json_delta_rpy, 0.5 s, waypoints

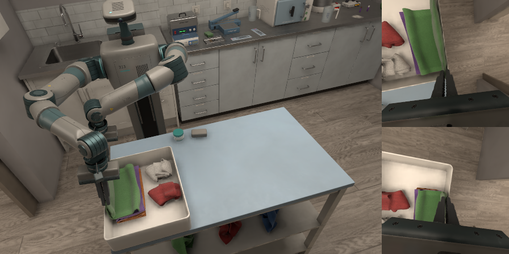R 787 -202 987, 13 -14 -98, -2 -99 14, 4. L 574 -202 987, 0 -14 -99, 0 -99 14, 5. Base. Camera 1361 31 1761, -74 15 -66, 26 96 -7

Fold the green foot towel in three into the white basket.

{"right": {"position": {"x": 1.3, "y": 0.8, "z": 1.1}, "rotation": {"roll": -0.2, "pitch": 0.0, "yaw": -0.1}, "grip": 0.00}, "left": {"position": {"x": 0.1, "y": -0.5, "z": 0.3}, "grip": 0.05}, "base": {"forward": 0.0, "left": 0.4, "turn_left": 0.0}}
